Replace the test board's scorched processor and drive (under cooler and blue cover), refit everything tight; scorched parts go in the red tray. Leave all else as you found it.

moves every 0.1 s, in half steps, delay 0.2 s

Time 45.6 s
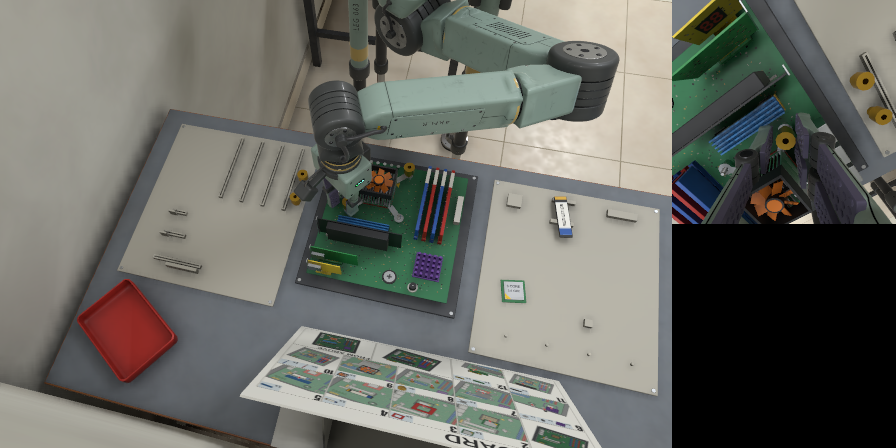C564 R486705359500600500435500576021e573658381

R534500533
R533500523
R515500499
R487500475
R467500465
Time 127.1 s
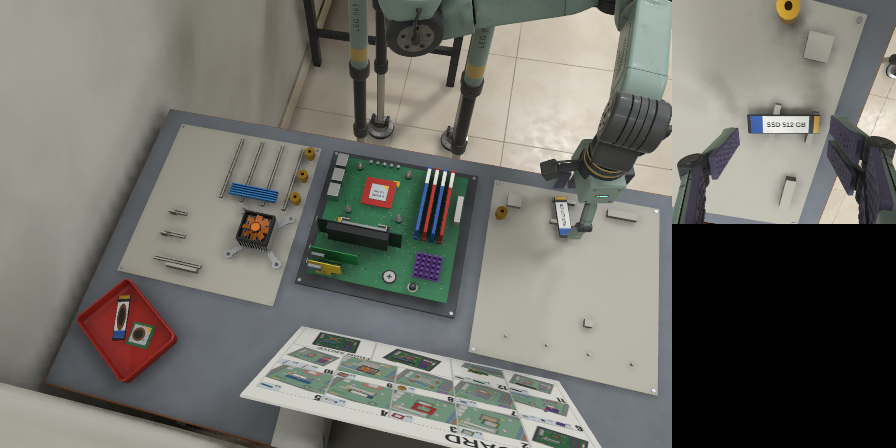C564 R584710356500600500503500600086e608666441

R499526498
R500526500
R501518502
hold
R500502500
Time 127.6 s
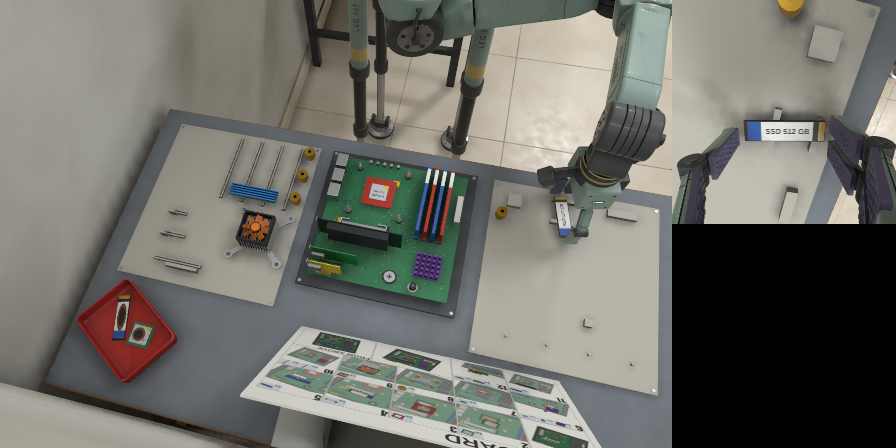C564 R584715356500600500503500600086e609669442

R500500500500500500460
R500500500500500500460
R500500500500500500460
R500500500500500500460
R500500500500500500490
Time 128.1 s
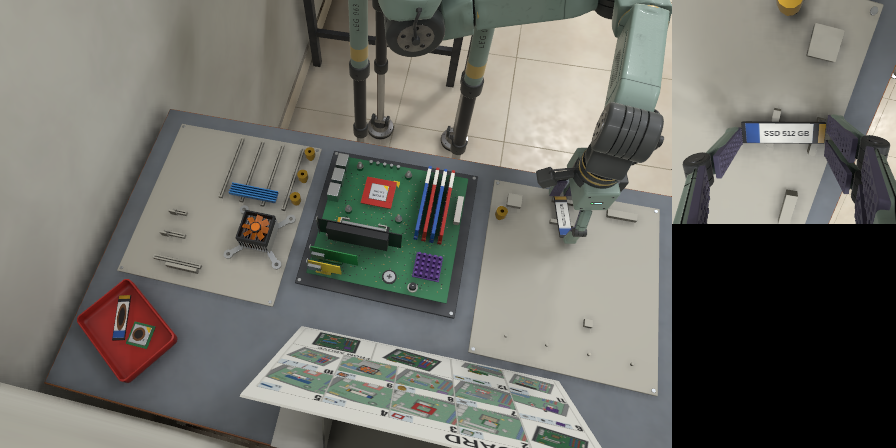C564 R584716356500600500503500600080e609669442

R500500500500500500490
R500500500500500500490
hold
hold
hold
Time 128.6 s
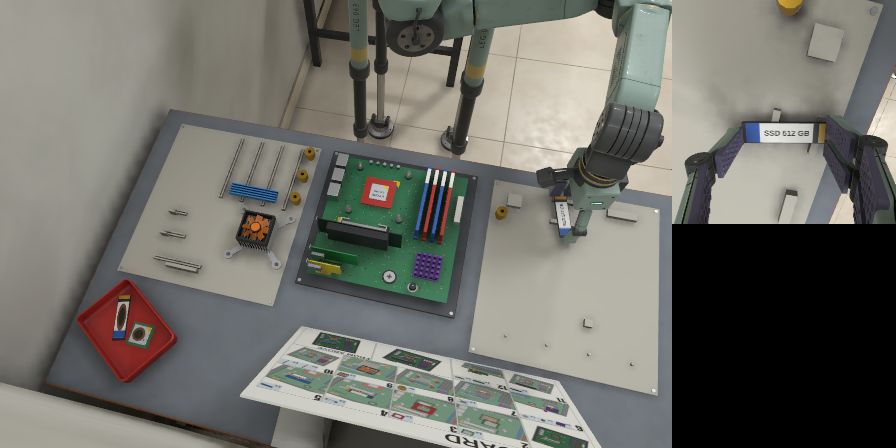C564 R584716356500600500503500600079e609669442

R500486500
R497468499
R487442498500496500500
R472430499500488500500
R440450497500474500500
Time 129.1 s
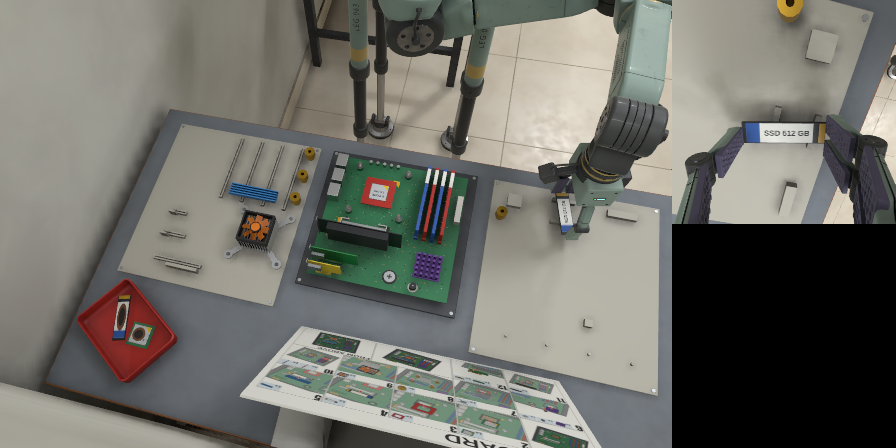C564 R582707356500600500501500600079e608666441

R410480497500460500500
R399498494500456500500
R397500495501456502500e478456465
R393500496501454502500e480472454
R395500496501454502500e482490443
